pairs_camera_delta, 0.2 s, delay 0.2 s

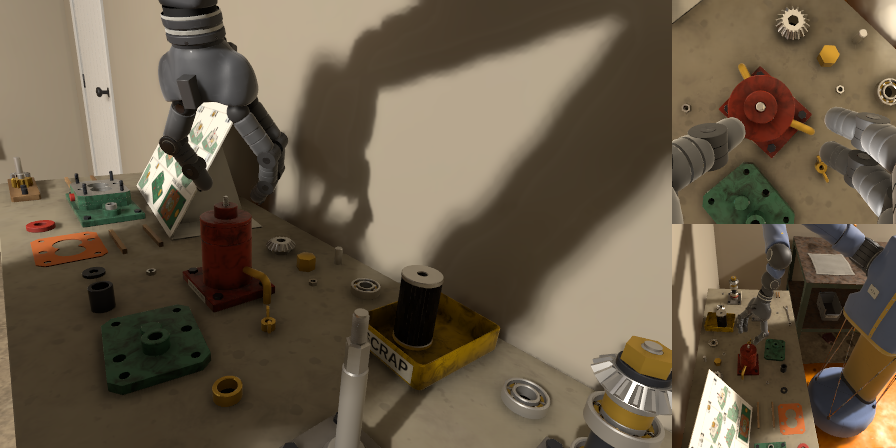R -141 -60 528, 3 76 64, 98 10 -16, 62, tips 0 -43 177, 15 42 178, -15 41 178. Base. Camera 1163, 7 -94 -34

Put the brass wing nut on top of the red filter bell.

position x=+44 y=+70 z=-33 rotation rx=-10.5 ry=-12.7 rz=-3.9 grip=-31 thumb thumb_x=+0 thumb_y=+15 thumb_z=+0 index index_x=+0 index_y=-15 index_z=+0 middle middle_x=+0 middle_y=-15 middle_z=+0 | base forward=+0 left=+0 turn_left=+0.0
